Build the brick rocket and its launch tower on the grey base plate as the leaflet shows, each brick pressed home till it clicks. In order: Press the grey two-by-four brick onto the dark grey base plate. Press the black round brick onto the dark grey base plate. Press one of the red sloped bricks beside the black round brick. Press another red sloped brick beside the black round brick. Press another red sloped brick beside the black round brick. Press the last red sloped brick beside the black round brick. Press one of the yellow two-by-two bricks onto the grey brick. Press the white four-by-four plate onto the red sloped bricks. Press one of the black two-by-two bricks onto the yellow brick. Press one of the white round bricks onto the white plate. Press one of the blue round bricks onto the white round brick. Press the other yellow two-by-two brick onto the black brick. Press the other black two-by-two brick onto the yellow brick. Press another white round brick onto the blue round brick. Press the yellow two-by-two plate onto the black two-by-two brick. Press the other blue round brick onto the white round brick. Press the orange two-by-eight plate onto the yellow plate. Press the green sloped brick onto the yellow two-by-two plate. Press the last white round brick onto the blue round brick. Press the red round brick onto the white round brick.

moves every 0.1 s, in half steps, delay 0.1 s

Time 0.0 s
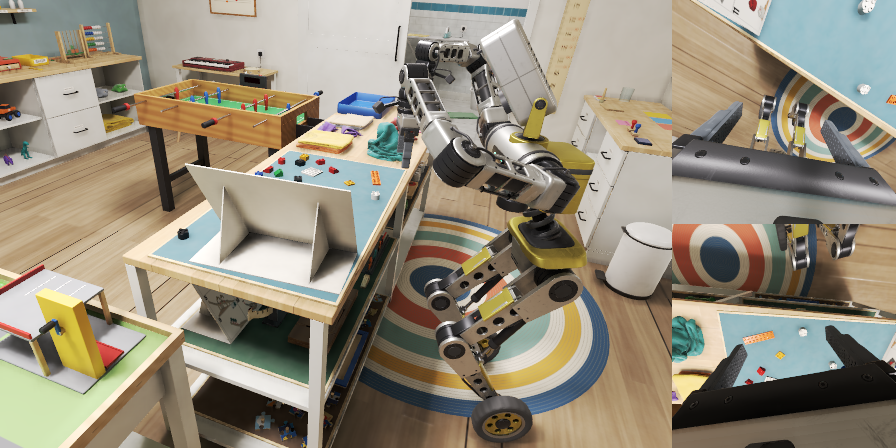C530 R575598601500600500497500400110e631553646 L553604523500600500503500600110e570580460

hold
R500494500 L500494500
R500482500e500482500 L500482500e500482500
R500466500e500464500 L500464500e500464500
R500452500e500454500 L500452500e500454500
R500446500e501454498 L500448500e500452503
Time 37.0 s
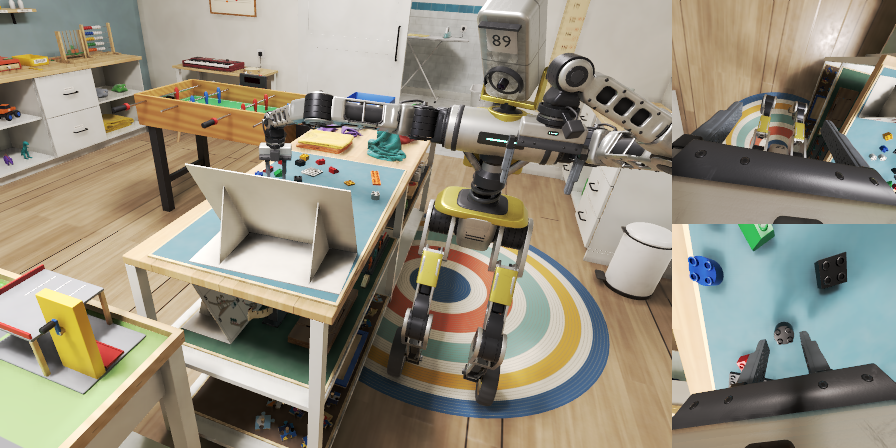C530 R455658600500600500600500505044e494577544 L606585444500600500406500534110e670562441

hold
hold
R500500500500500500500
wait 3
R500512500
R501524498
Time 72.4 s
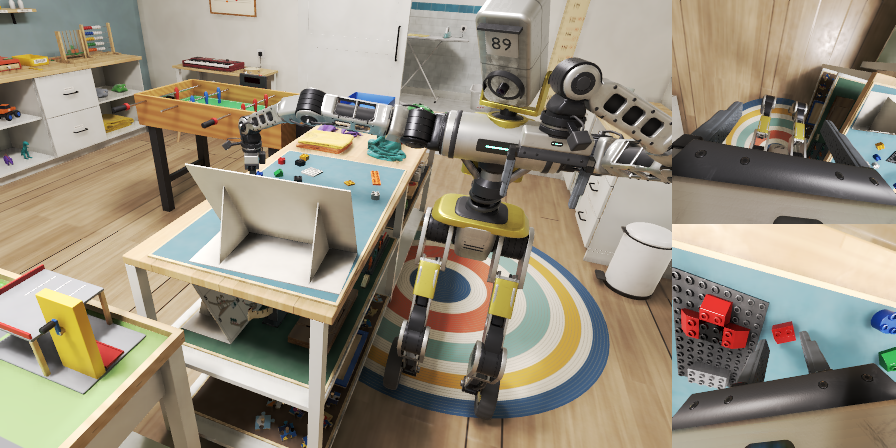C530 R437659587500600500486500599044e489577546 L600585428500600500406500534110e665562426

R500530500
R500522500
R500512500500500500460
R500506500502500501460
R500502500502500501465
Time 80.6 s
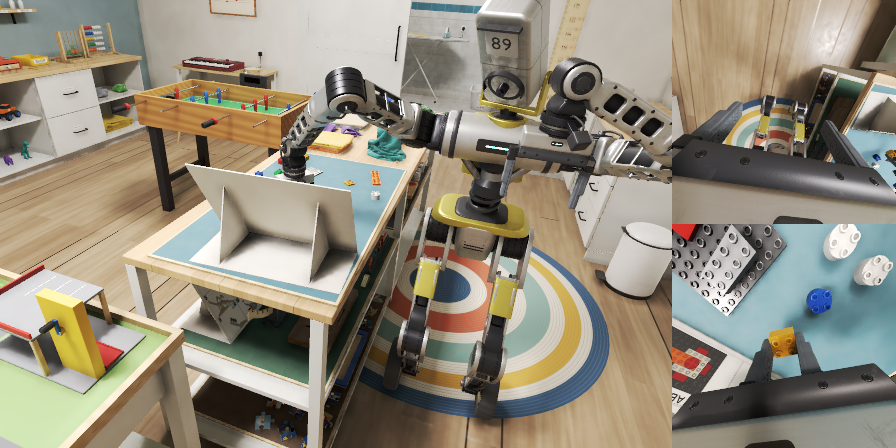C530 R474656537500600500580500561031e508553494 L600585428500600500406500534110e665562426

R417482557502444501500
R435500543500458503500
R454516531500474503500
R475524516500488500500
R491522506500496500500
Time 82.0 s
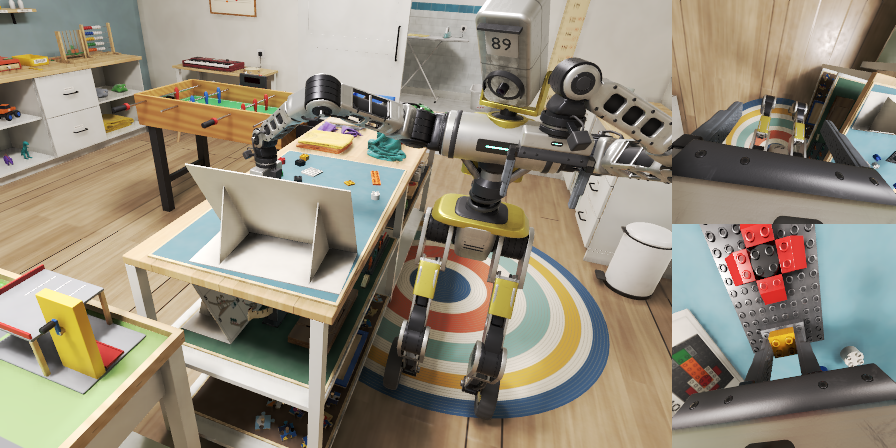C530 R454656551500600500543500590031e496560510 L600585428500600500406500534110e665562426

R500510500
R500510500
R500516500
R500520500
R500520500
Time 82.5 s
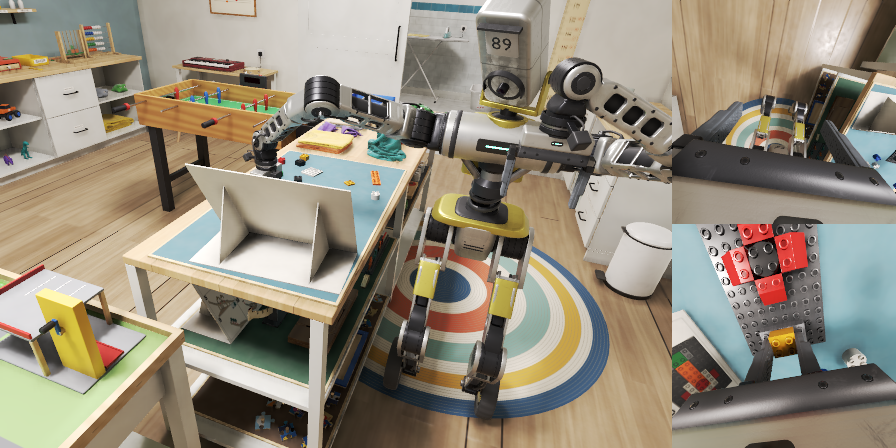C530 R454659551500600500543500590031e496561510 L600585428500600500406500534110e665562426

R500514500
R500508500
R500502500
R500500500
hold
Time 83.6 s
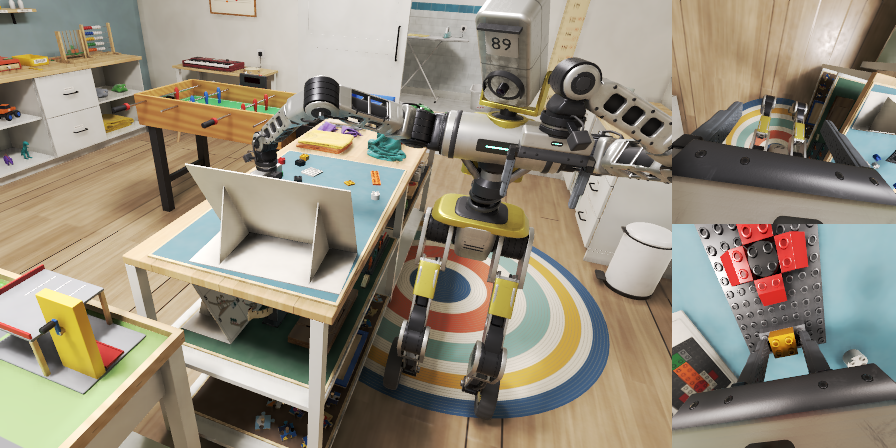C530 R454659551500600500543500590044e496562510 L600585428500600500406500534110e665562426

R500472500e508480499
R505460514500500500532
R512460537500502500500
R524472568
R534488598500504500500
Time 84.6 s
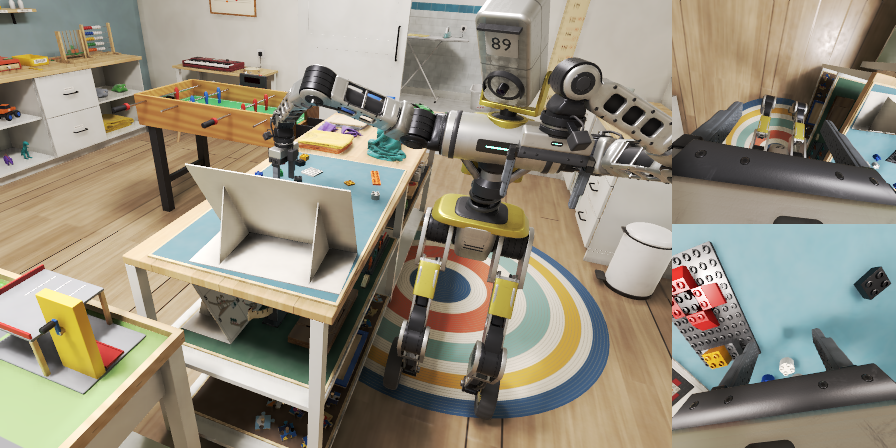C530 R466651585500600500548500588076e493559529 L600585428500600500406500534110e665562426

R545508627500508500500
R545510627500508500500
R543510625502508501500
R541512621502508501500
R538514612
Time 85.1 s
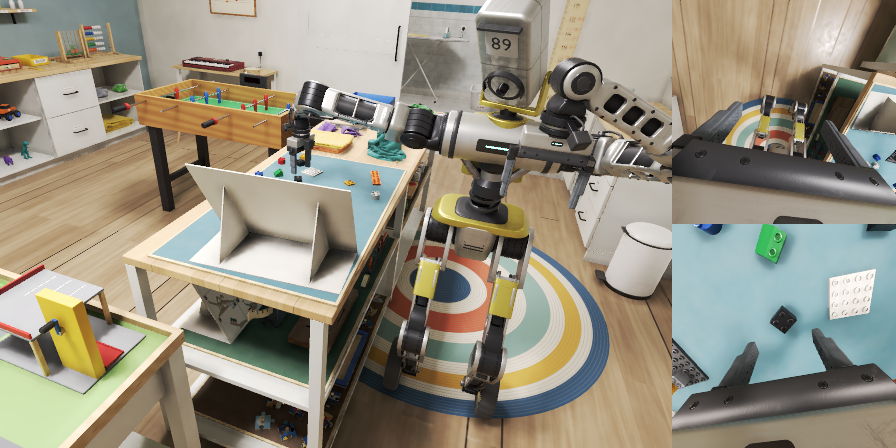C530 R477653619500600500555500584076e491573552 L600585428500600500406500534110e665562426

R533518595500504500500
R526522575
R517524550502502501500
R508526526
R501520508
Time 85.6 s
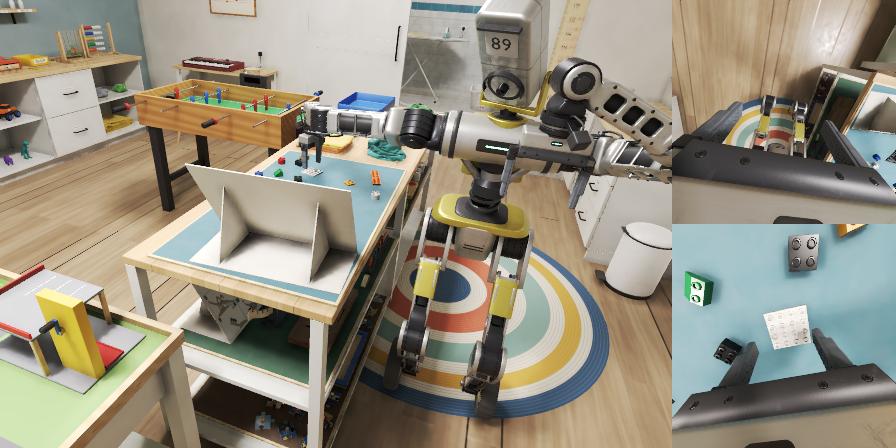C530 R486659641501600499557500582076e498593572 L600585428500600500406500534110e665562426

R499510502
hold
hold
R500500500
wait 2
R500508500
R500518500
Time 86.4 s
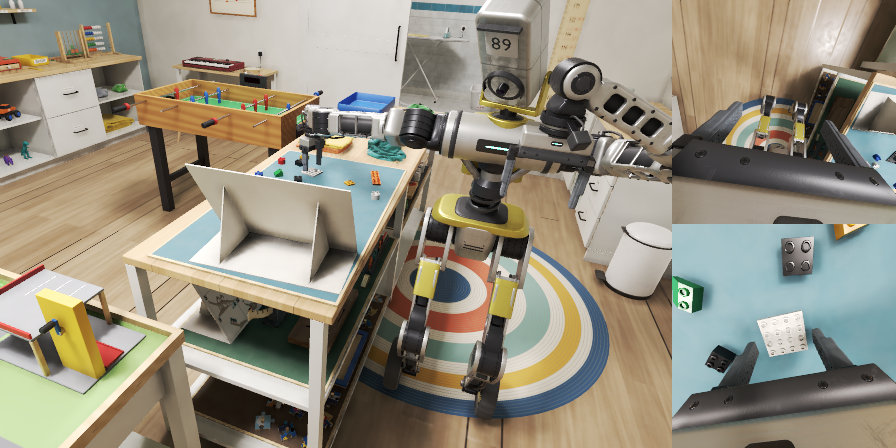C530 R486661643500600500557500582076e499594573 L600585428500600500406500534110e665562426

R502524501
R502524501
R500518500
R498510499500500500460
R500504500500500500460
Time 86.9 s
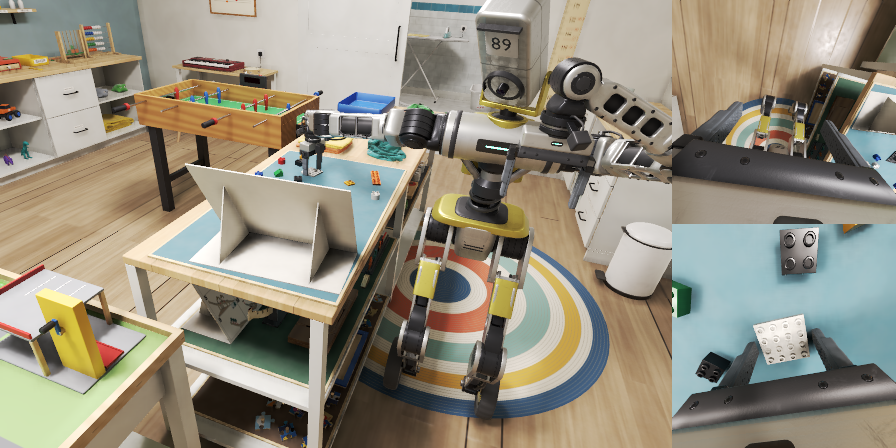C530 R486666643500600500557500582076e499596574 L600585428500600500406500534110e665562426

R500502500500500500460
R500502500500500500490
R500498500500500500490
R498484496500500500490
R491468488
R473458462
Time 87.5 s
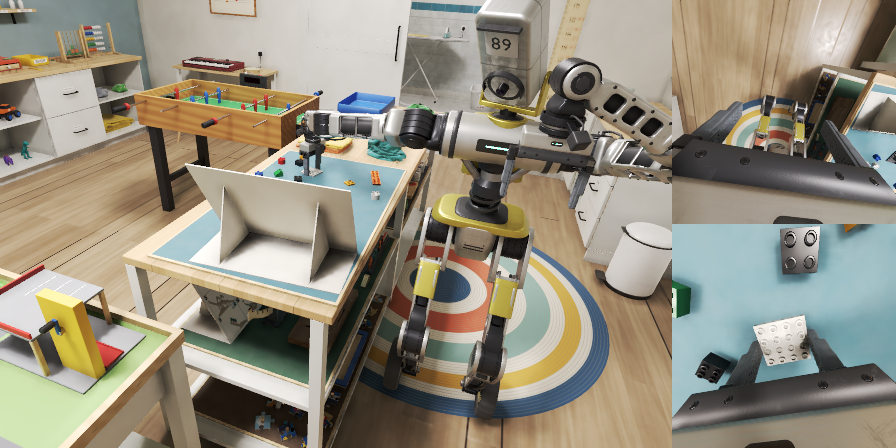C530 R486666642500600500557500582063e499595573 L600585428500600500406500534110e665562426

R457458435500498500500
R442460411500494500500
R435466401500494500500
R430472394498494499500
R429478391498492499500
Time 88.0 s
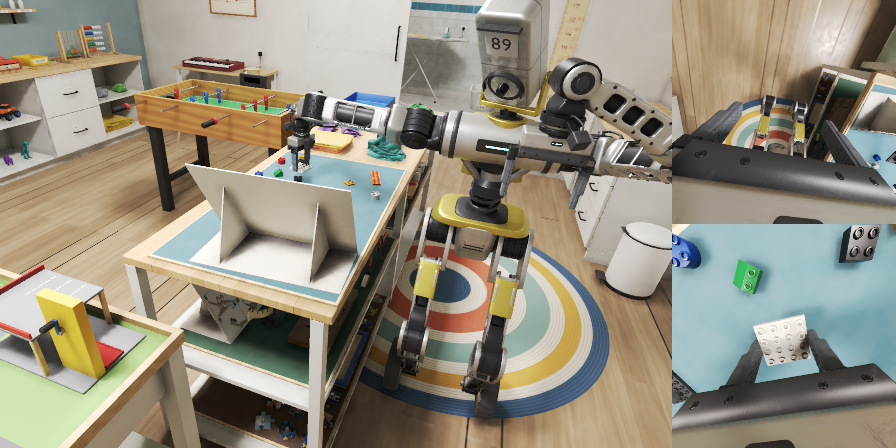C530 R474655625499600500555500583063e492578558 L600585428500600500406500534110e665562426

R429482391500492500500
R428486393500492500500
R428490393500492500500
R428492393500492500500
R428496393500494500500
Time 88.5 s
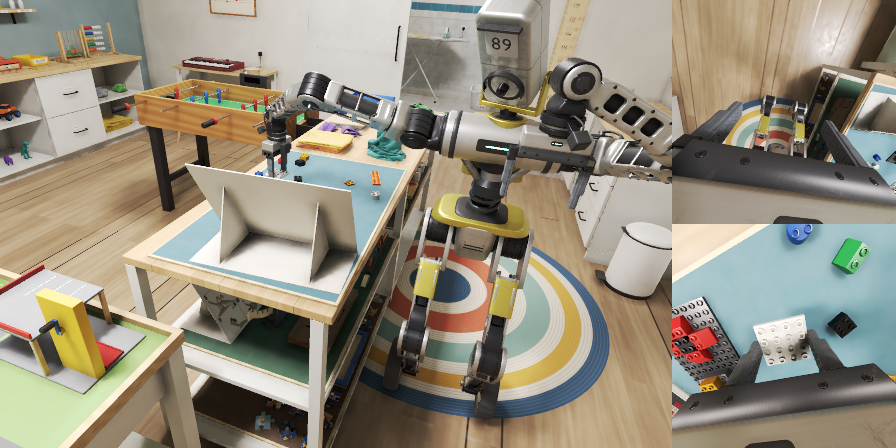C530 R455651596500600501549500587063e491564541 L600585428500600500406500534110e665562426

R430500394498494499500
R436506402498494499500
R444510412499494502500
R455518431
R466524449
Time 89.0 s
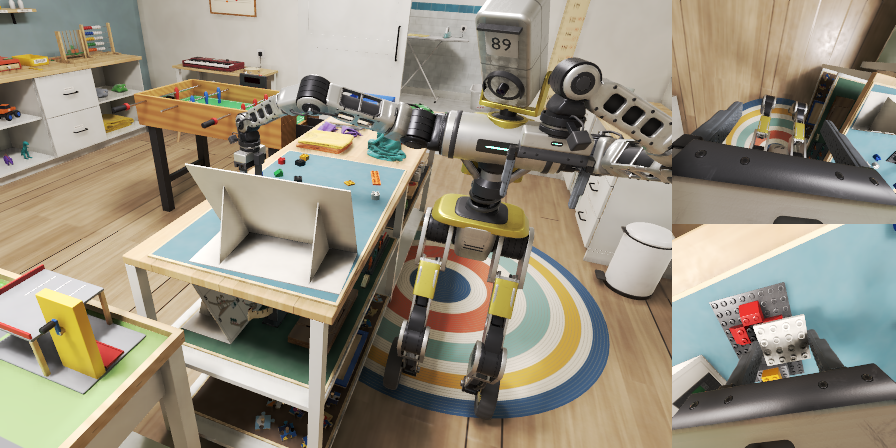C530 R437652569500600501544499590063e490566531 L600585428500600500406500534110e665562426

R480528473
R491524488
R498514499
hold
hold
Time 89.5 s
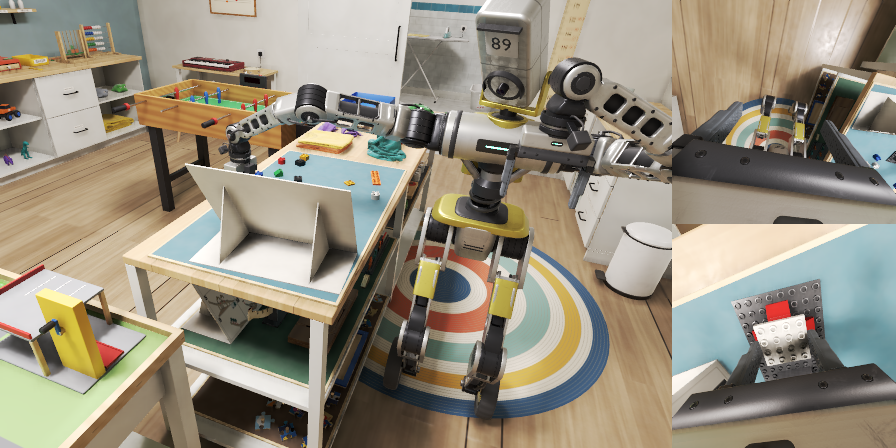C530 R432657562500600500543500590063e489571530 L600585428500600500406500534110e665562426

hold
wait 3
R500506500501498498500
R500510500
R500512500
R501512498
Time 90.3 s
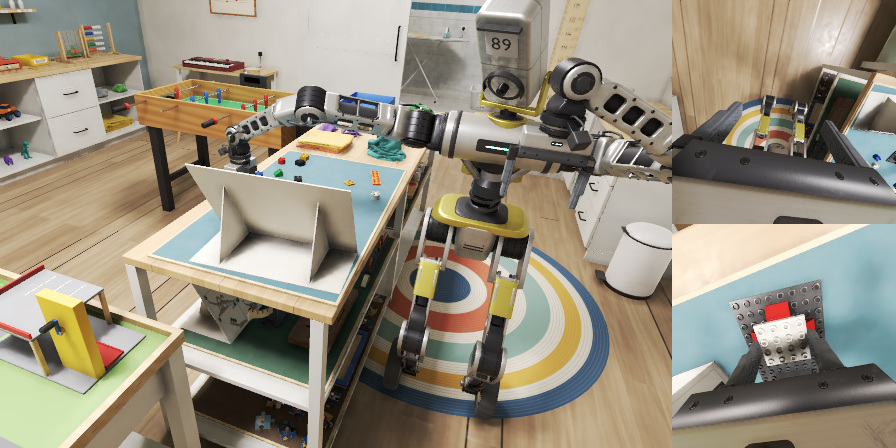C530 R432659562500600501542499591063e489571531 L600585428500600500406500534110e665562426

R500516500
R500522500
R500530500
R500538500498500499500
hold
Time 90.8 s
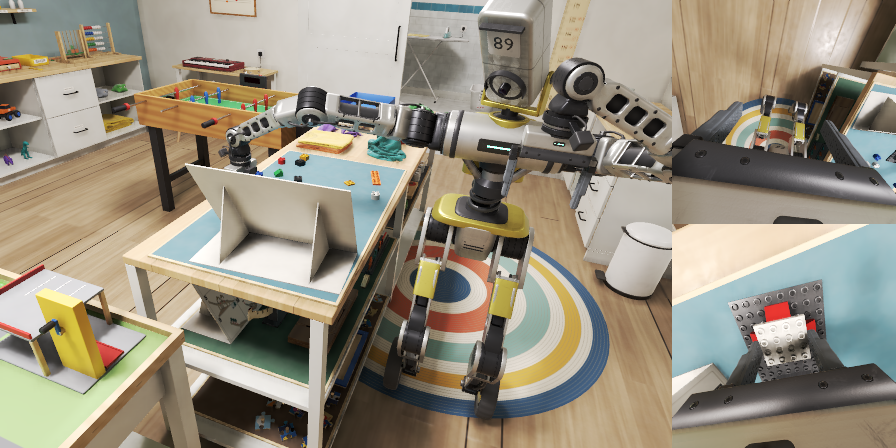C530 R432660562500600502542499591063e489573531 L601585428499600500406499534110e665562426

R500530500
R500516500
R500504500
R500500500
hold
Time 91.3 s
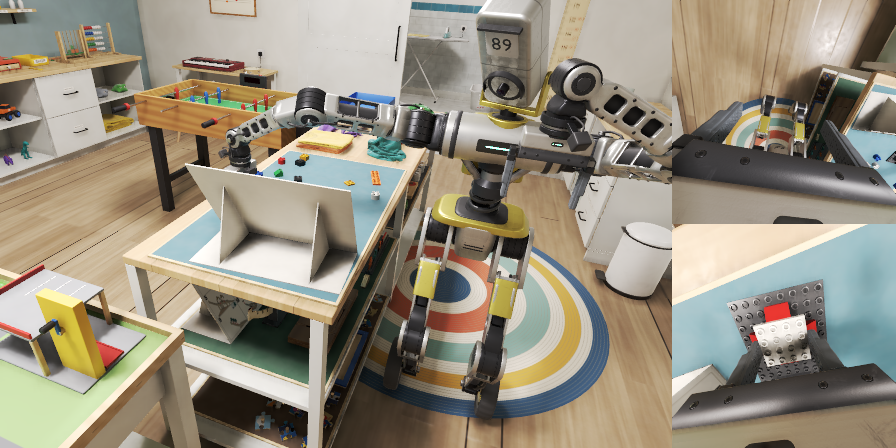C530 R432660562500600501542499591063e489573531 L600586428500600500406500534110e665563426

hold
hold
R500500500498500499514
R500500500498500499513
hold
hold
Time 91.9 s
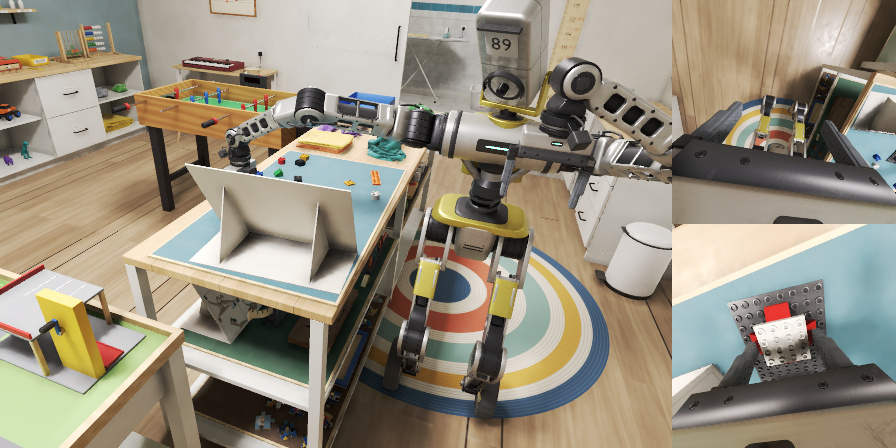C530 R432660562500600501543499590076e489573531 L600585428500600500406500534110e665562426

R501498498
R502484501
R505468506500498500468
R521462526500494500500
R540468553500488500500
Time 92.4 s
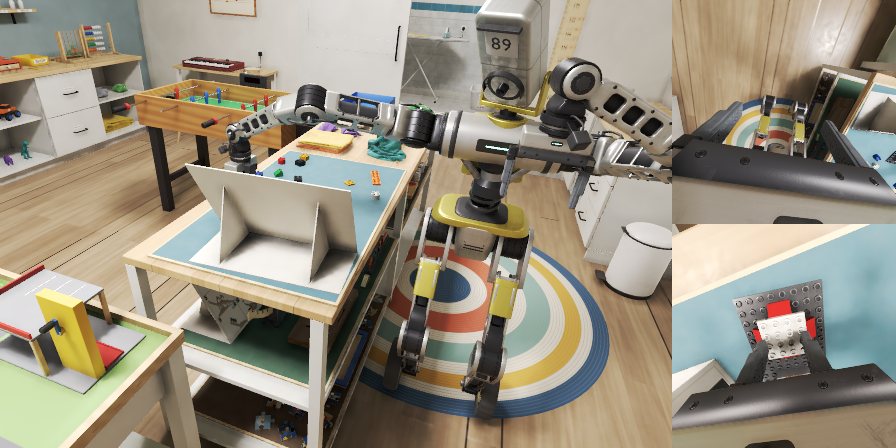C530 R433656563501600500541500591044e489571531 L600585428500600500406500534110e665562426

R559480582500482500500
R571490599500474500500
R579496607500468500500
R579500607500466500500
R579502607500466500500
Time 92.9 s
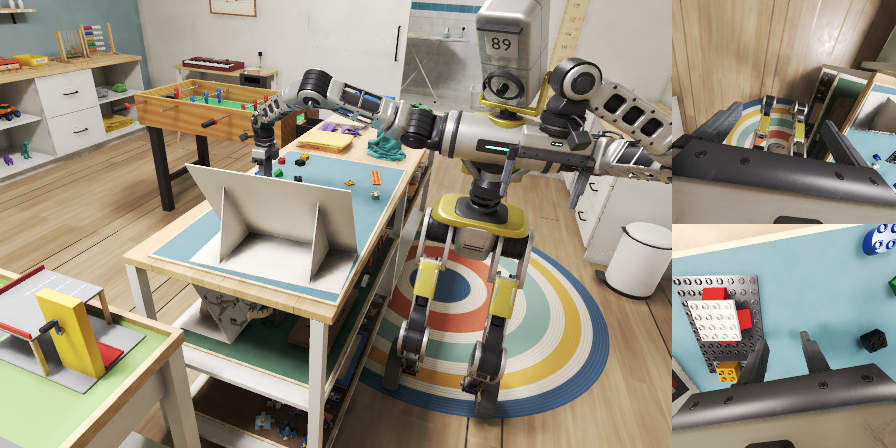C530 R450652587500600500521500598044e491562537 L600585428500600500406500534110e665562426

R578502606500466500500
R572504600500470500500
R564506588501476498500
R551514571501482498500
R539522552500488500500
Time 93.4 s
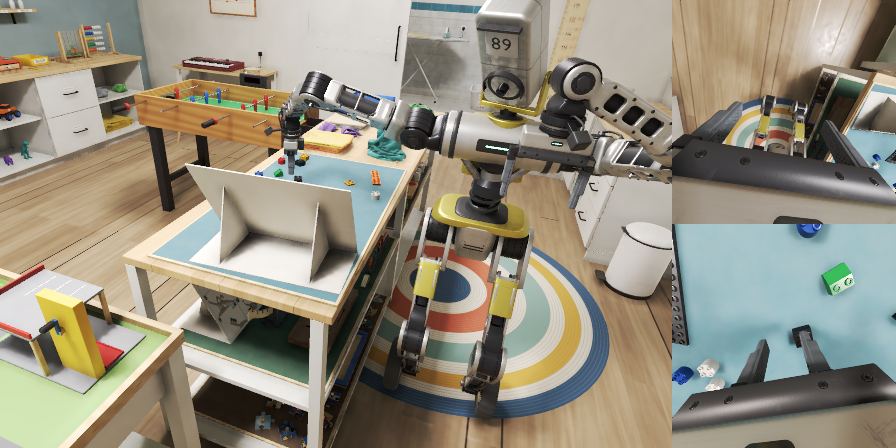C530 R469653613500600500495500600044e492566551 L600585428500600500406500534110e665562426

R523526530
R508524513502498501500
R500516503
hold
hold
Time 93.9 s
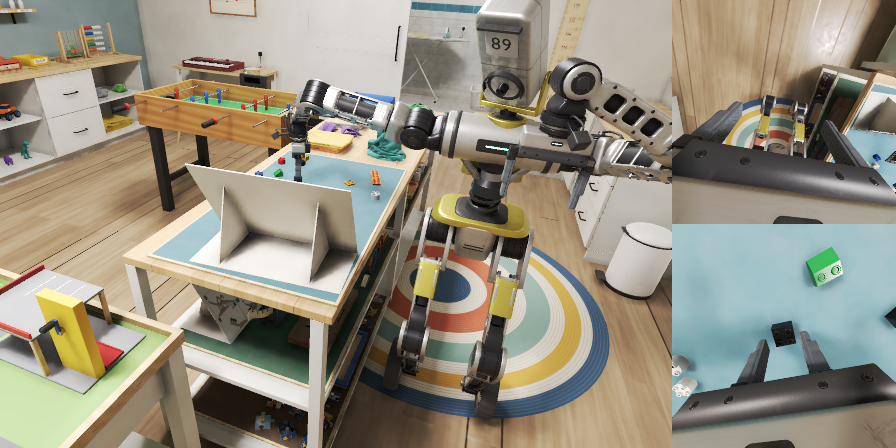C530 R473658618500600500491500600044e492572556 L600585428500600500406500534110e665562426

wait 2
R502512501
R502522501
R500530500
R500530500
R500524500
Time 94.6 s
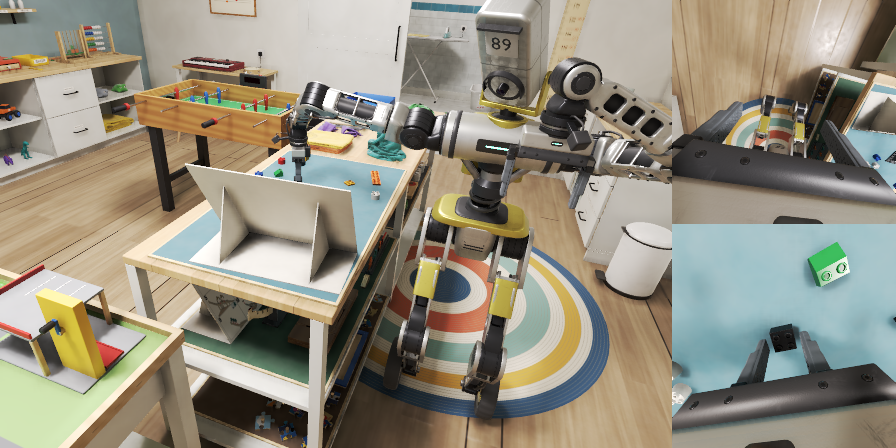C530 R474663618500600500491500600044e492574557 L600585428500600500406500534110e665562426

R500514500500500500460
R500506500500500500460
R500502500501500498470
hold
R501498498500500500500
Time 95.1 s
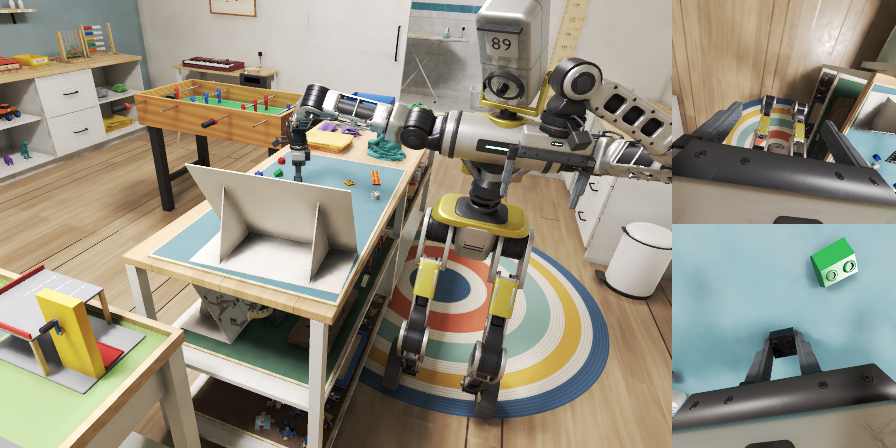C530 R473666618500600500491500600031e492575558 L600585428500600500406500534110e665562426

R499484494
R497468488500502500500
R487458460500508500500e498458463
R478458426500514500500
R469462399500522500500
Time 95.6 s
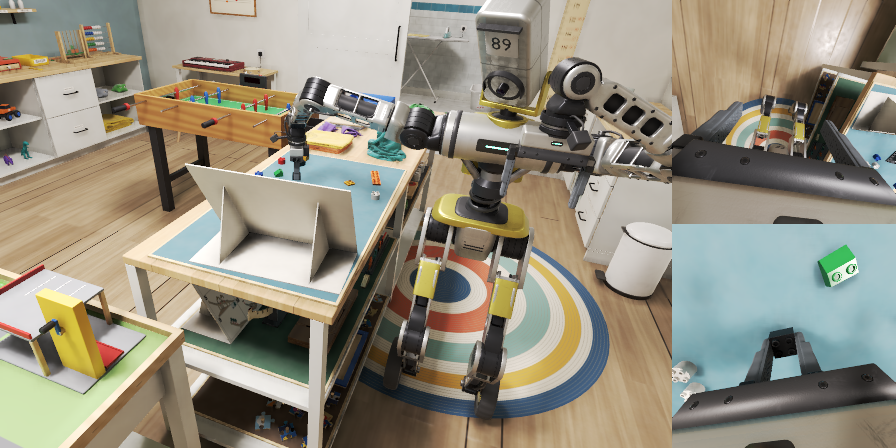C530 R472659612500600500495500600031e492570554 L600585428500600500406500534110e665562426

R465468383498528499500
R464470378498532499500
R463472377498532499500
R463476377500532500500
R464478378500532500500
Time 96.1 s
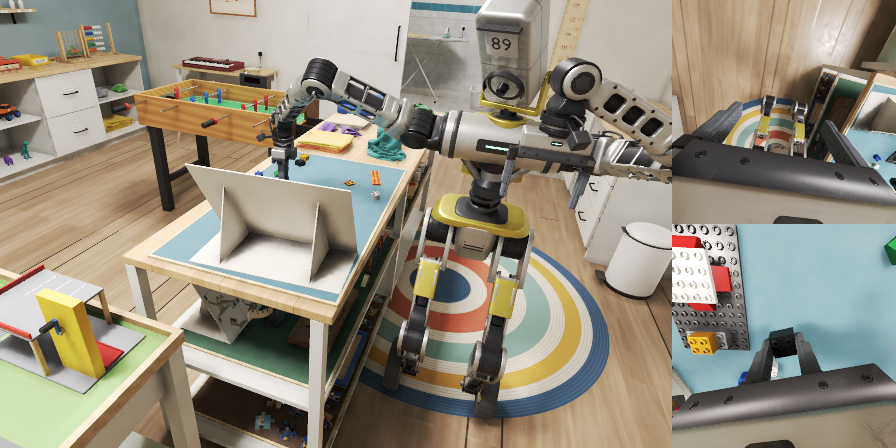C530 R462651581500600500521500598031e494555533 L600585428500600500406500534110e665562426

R468480386498528499500
R472486398498524499500
R476500419500516500500
R481514438500510500500
R490520467499506502500
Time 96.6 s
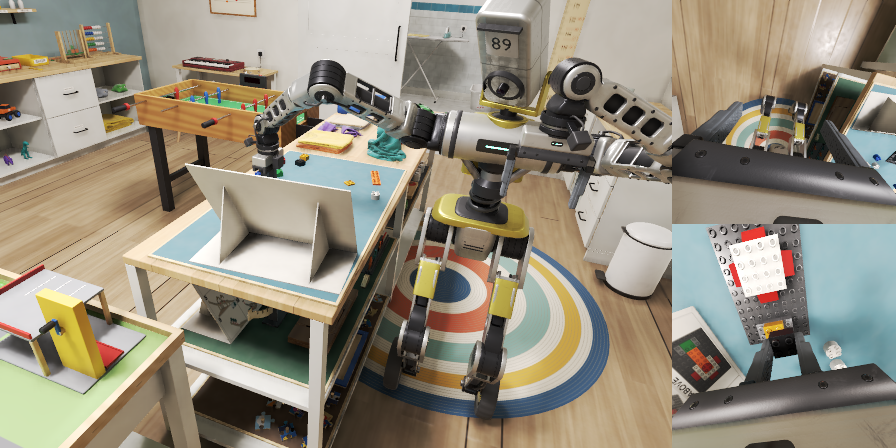C530 R455648554500600501541499591031e498553513 L600585428500600500406500534110e665562426

R496522489
R498514499
hold
R500500500
hold
hold
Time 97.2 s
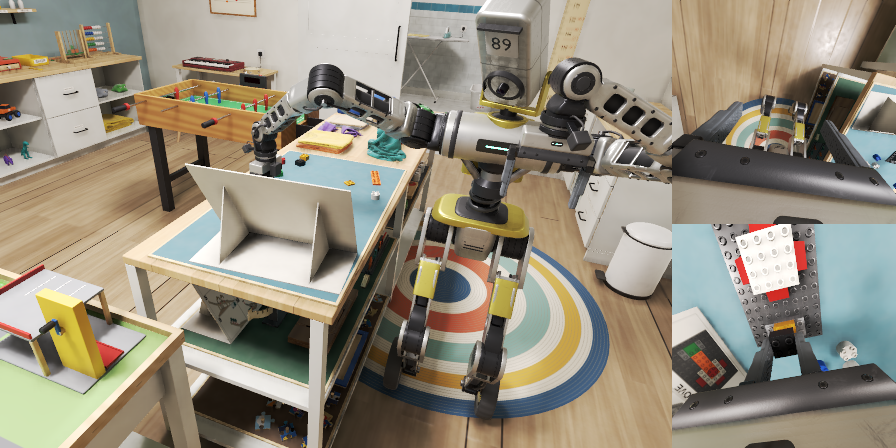C530 R454652551500600500543500590031e498555512 L600585428500600500406500534110e665562426

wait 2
R502504504
R504508505500502500500
R502508504
R500506500
R500506500
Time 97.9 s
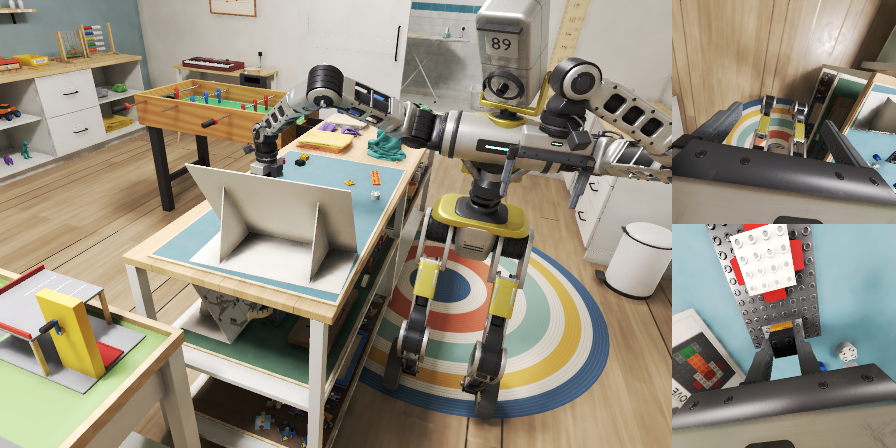C530 R454653552500600500544500590031e498555512 L600585428500600500406500534110e665562426

R500508500
R499514502
R500520500
R500520500
R500514500
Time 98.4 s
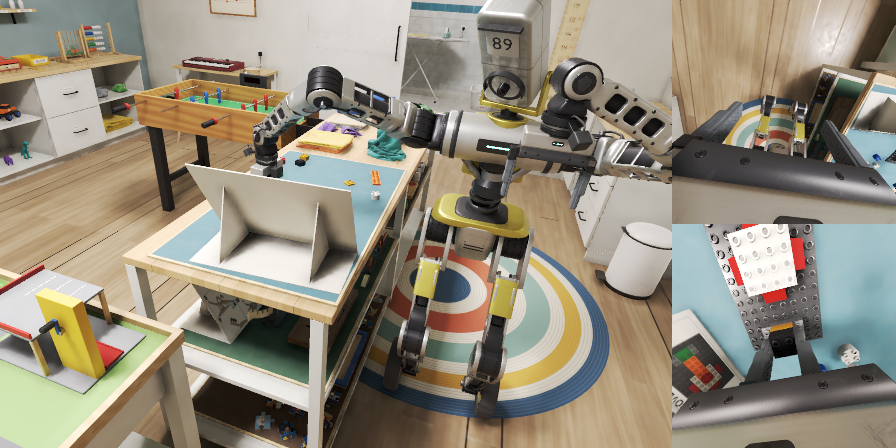C530 R454654552500600500544500590031e497556513 L601585428500600500406500534110e665562426

R500508500
R500502500
R500500500
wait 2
R500500500500500500515
R500500500500500500513
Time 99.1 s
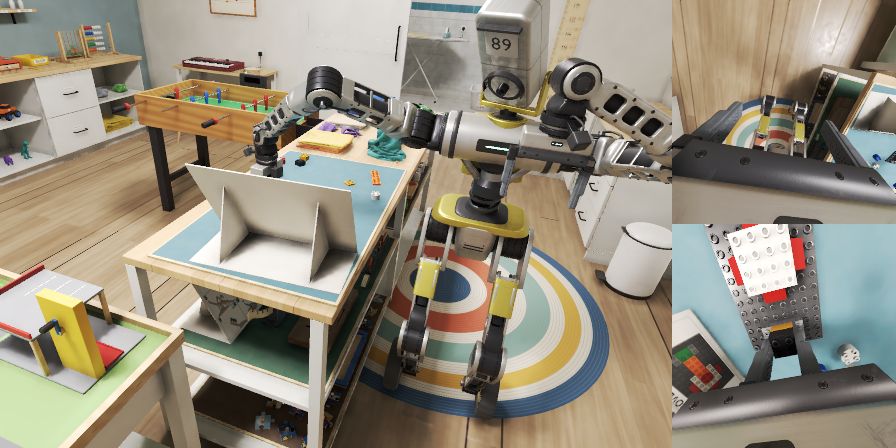C530 R454654552500600500544500590031e497556513 L600585428500600500406500534110e665562426

hold
hold
R500490500
R499472502
R512460507500504500500
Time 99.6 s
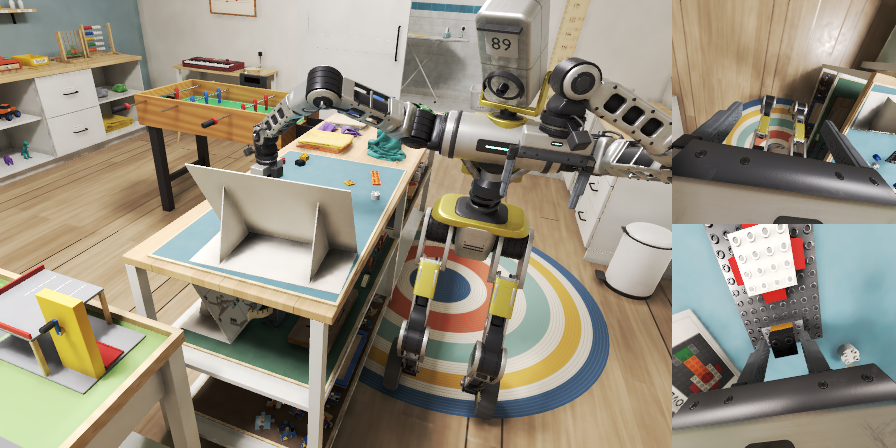C530 R454654552500600500544500590044e497556513 L600585428500600500406500534110e665562426

R538460516500510500500
R570474527500522500500
R599490542500536500500
R618500549500548500500
R624506551500556500500
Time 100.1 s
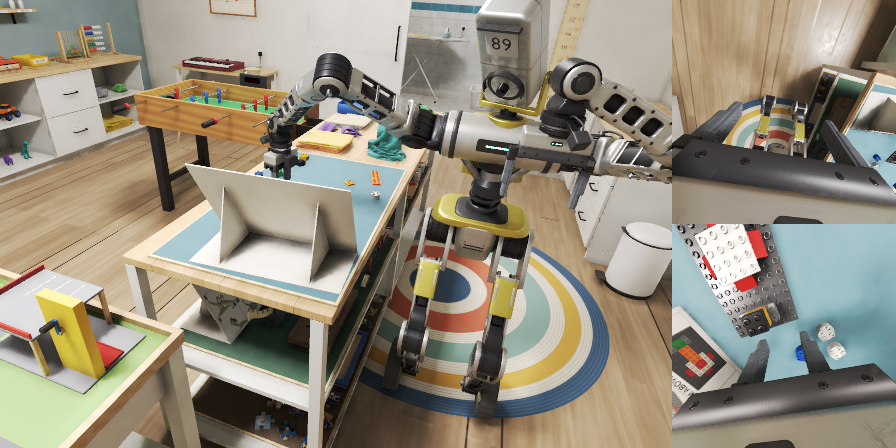C530 R465646556499600500554500584044e502548511 L600585428500600500406500534110e665562426

R624508551498562499500
R625510554500566497500
R625512554500568497500
R626512552501570498500
R626512552500568500500
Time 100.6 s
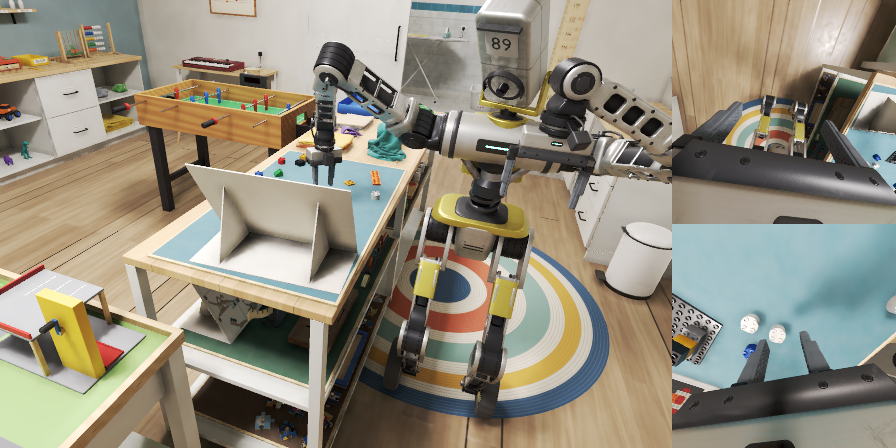C530 R501648572500600500593500537044e502543520 L600585428500600500406500534110e665562426

R626512552500564500500
R620514550500556497500
R611516546500548497500
R595518540501536498500
R576524532500524500500
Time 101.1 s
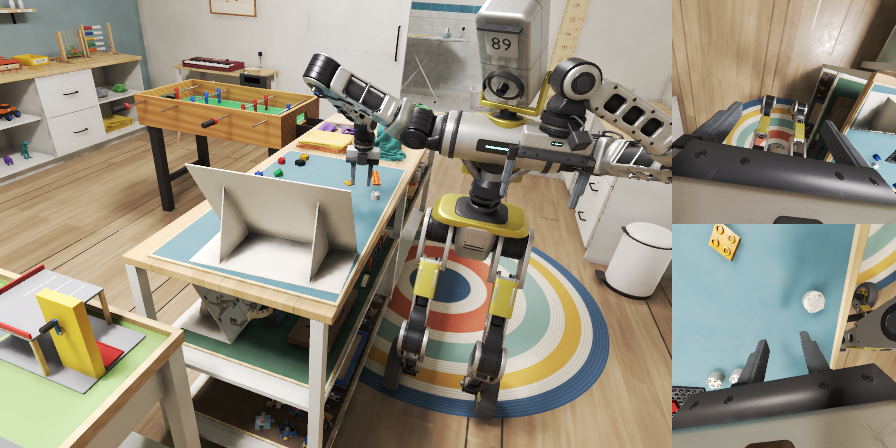C530 R533652585500600499598500482044e494555542 L600585428500600500406500534110e665562426

R552528521500516500500
R524528511
R508520503501502498500
R503510500
hold
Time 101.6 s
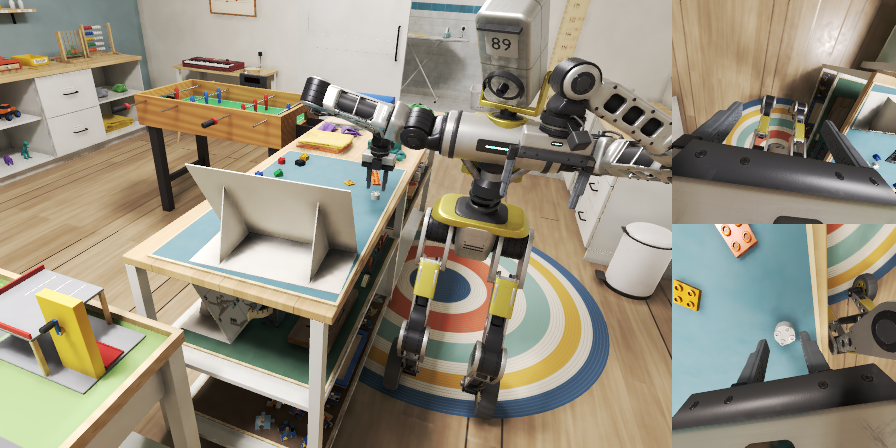C530 R545658590500600500595500469044e492570555 L600585428500600500406500534110e665562426

R500500500
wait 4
R499500502
hold
hold
hold
R500510500
R500522500
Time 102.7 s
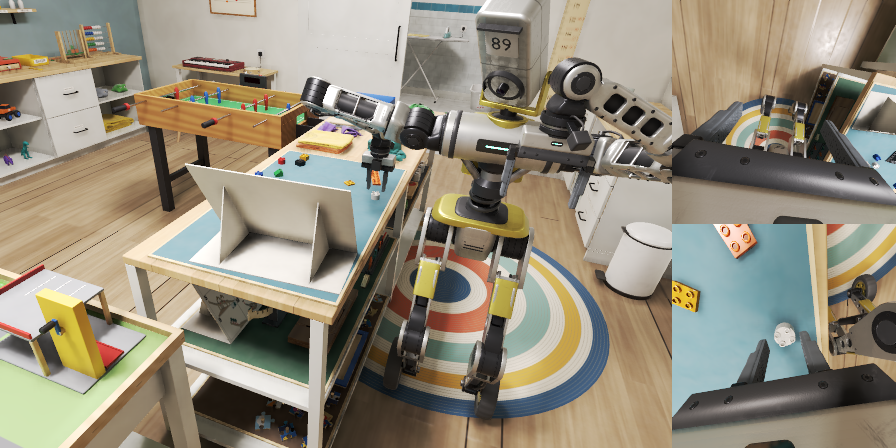C530 R545658590500600500595500469044e492570555 L600585428500600500406500534110e665562426

R500530500
R500530500e500528510
R501522498500502500500e498524503
R500512500500502500460e499514502
R500506500500500500460e500504503
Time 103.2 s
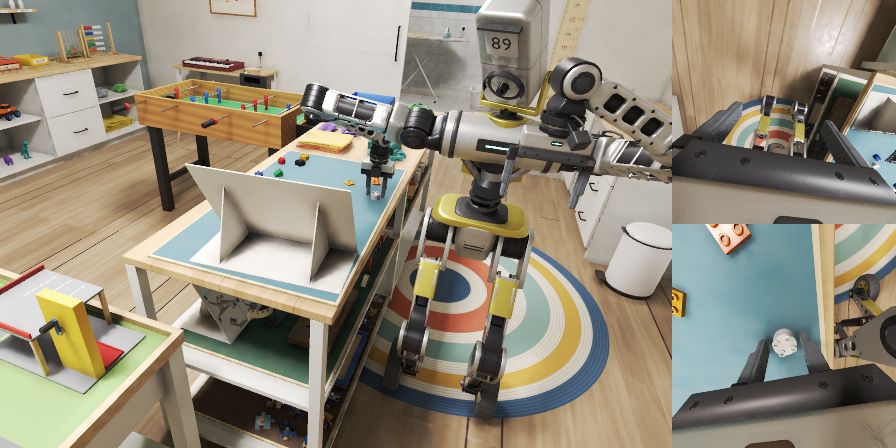C530 R545665590500600500595500469044e492575557 L600585428500600500406500534110e665562426

R499502502500500500470
hold
R500498500
R494484498502498501500
R482468497500496500500
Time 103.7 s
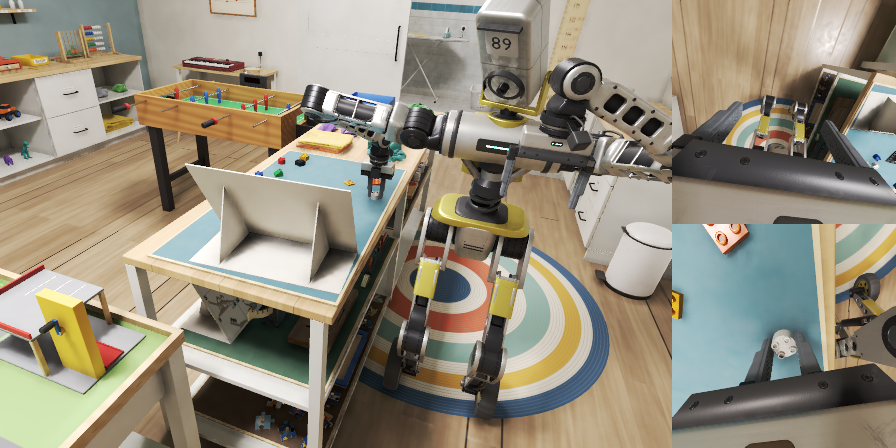C530 R545665590500600500595499468031e492575557 L600585428500600500406500534110e665562426

R451464488500490500500
R420468480500484500500
R393474472500474500500
R379480471500468500500
R373484469500462500500
